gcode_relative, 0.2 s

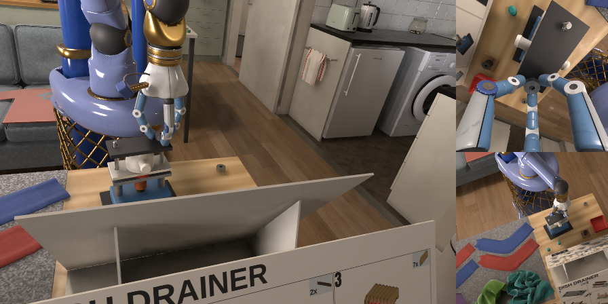R 489 -84 970, -1 -1 -100, -96 29 1, 24, tips 0 -20 147, 18 9 147, -16 10 146. Base. Camera 980 -381 1285, -60 61 -52, 65 75 12

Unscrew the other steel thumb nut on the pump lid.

G91 G1 X0.3 Y-0.3 Z3.3 A-0.3 B-0.5 C-25.3 S31.2
M100 (thumb) 0.0 -4.8 0.3
M100 (index) 4.8 2.7 0.4
M100 (middle) -3.9 2.7 0.0
